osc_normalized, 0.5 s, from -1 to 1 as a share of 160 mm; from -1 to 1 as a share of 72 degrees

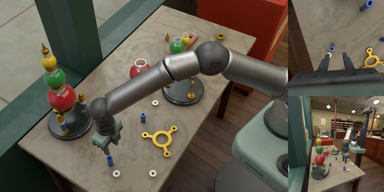R 413 544 113, -2 -1 -100, 24 -97 0, 40. Base. Camera -106 814 1085, 49 -41 -77, -67 -74 -3

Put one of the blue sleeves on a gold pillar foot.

[-0.006, 0.088, -0.202, 0.001, -0.014, 0.009, 0.28, 0.000, 0.000, 0.000]
